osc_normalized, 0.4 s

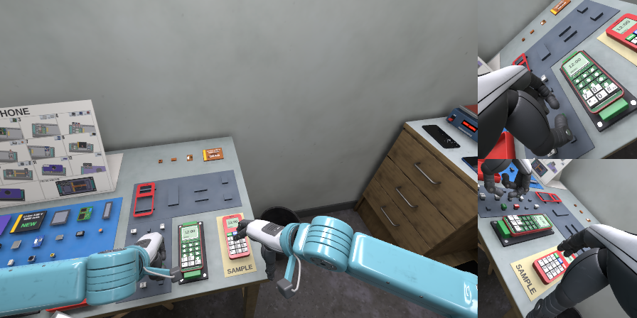R 348 51 908, -11 14 -98, 57 82 6, 96, tips 15 -12 123, 21 106 124, 4 106 125. L 277 256 875, -5 -12 -99, -87 -48 10, 4, tips 18 -33 107, 18 -61 108, 7 -43 73. Base. Camera 119 22 1455, 68 19 -71, 27 -96 0

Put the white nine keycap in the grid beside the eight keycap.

[0.000, 0.000, 0.000, 0.000, 0.000, 0.000, -1.00, 0.000, 0.000, 0.000, 0.000, 0.000, 0.000, 0.000, 0.000, 0.000, -0.293, 0.349, -0.052, 0.107, -0.065, -0.037, 0.91, 0.000, 0.000, 0.000, 0.000, 0.000, 0.000, 0.000, 0.000, 0.000, 0.000, 0.000, 0.000]
